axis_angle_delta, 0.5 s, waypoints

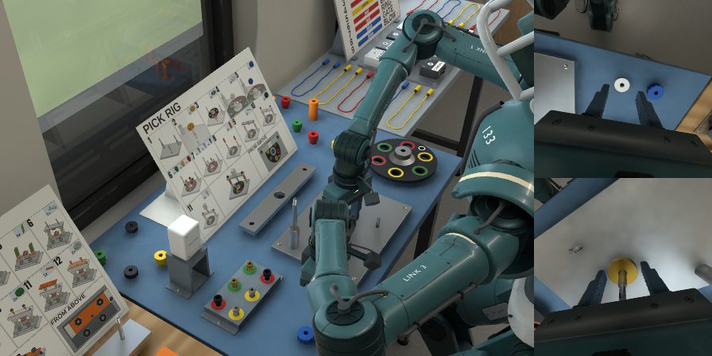R 382 37 828, 1 -1 -100, 27 96 0, 60. L 306 276 855, 0 0 -100, 1 100 0, 47. Base. Camera -27 979 1780, 43 -65 -63, -84 -54 -1

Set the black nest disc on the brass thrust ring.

right position: 0.1 -0.1 3.9; rotation: 0.86 0.52 -0.02 0.5
left position: 0.0 0.0 0.0
base: 0.0 0.0 0.0
